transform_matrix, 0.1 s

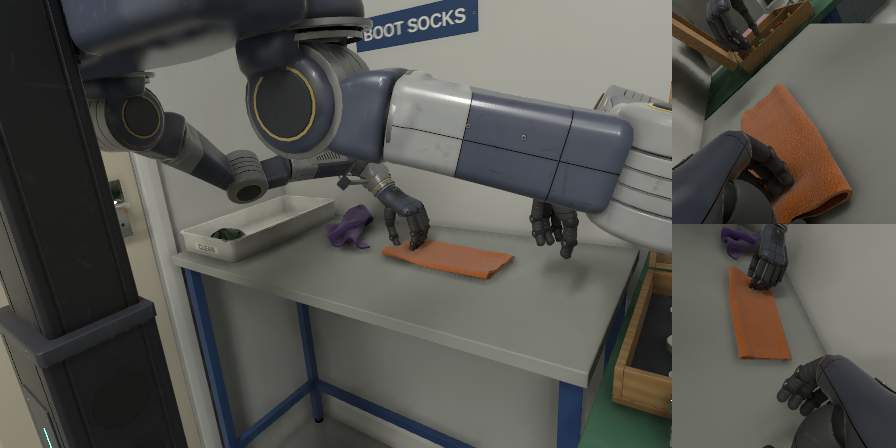R 489 -329 102, 0 0 -100, 68 73 0, 45, tips 15 17 124, 21 77 125, 4 77 125, -13 77 122, -28 79 109. L 586 18 18, -1 -10 -99, 10 99 -10, 31, tips 15 -19 124, 21 -65 125, 4 -64 126, -12 -62 122, -28 -63 109. Base. Camera -247 -522 384, 71 64 -29, 64 -76 -11
right matrix: -0.730 0.684 -0.001 0.489 0.684 0.730 0.004 -0.329 0.003 0.003 -1.000 0.102; gripper: 0.045; thumb: 0.015 0.017 0.124; index: 0.021 0.077 0.125; middle: 0.004 0.077 0.125; ring: -0.013 0.077 0.122; little: -0.028 0.079 0.109
left matrix: -0.995 0.099 -0.010 0.586 0.099 0.990 -0.102 0.018 -0.001 -0.102 -0.995 0.018; gripper: 0.031; thumb: 0.015 -0.019 0.124; index: 0.021 -0.065 0.125; middle: 0.004 -0.064 0.126; ring: -0.012 -0.062 0.122; little: -0.028 -0.063 0.109
base: 0.000 0.000 0.000

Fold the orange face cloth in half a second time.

right matrix: -0.730 0.684 -0.001 0.489 0.684 0.730 0.004 -0.329 0.004 0.002 -1.000 0.102; index: 0.021 0.076 0.126; middle: 0.004 0.076 0.125; ring: -0.013 0.076 0.121
left matrix: -0.995 0.097 -0.013 0.586 0.098 0.990 -0.101 0.019 0.004 -0.102 -0.995 0.013; gripper: 0.026; thumb: 0.014 -0.019 0.124; index: 0.021 -0.061 0.125; middle: 0.004 -0.058 0.126; ring: -0.012 -0.056 0.122; little: -0.027 -0.058 0.109
